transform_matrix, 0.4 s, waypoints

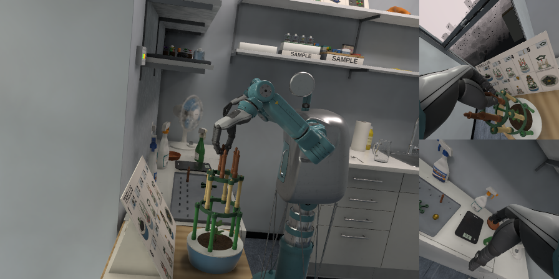R 411 -290 347, 0 0 -100, 100 0 0, 96, tips 15 -12 123, 21 106 124, 4 106 125. L 439 657 359, 2 -1 -100, -79 -61 -1, 5, tips 14 -35 125, 21 -56 125, 4 -54 124. Base. Camera 420 1710 607, 6 -98 -20, -99 -8 12
right matrix: 0.000 1.000 0.000 0.411 1.000 0.000 0.000 -0.290 0.000 0.000 -1.000 0.347; gripper: 0.096; thumb: 0.015 -0.012 0.123; index: 0.021 0.106 0.124; middle: 0.004 0.106 0.125
left matrix: 0.613 -0.790 0.018 0.439 -0.790 -0.613 -0.007 0.657 0.016 -0.010 -1.000 0.359; gripper: 0.005; thumb: 0.014 -0.035 0.125; index: 0.021 -0.056 0.125; middle: 0.004 -0.054 0.124
base: 0.000 0.000 0.000

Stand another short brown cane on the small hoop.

left matrix: 0.612 -0.790 0.019 0.439 -0.790 -0.613 -0.007 0.657 0.017 -0.011 -1.000 0.362; gripper: 0.011; thumb: 0.015 -0.033 0.125; index: 0.021 -0.061 0.125; middle: 0.004 -0.057 0.124
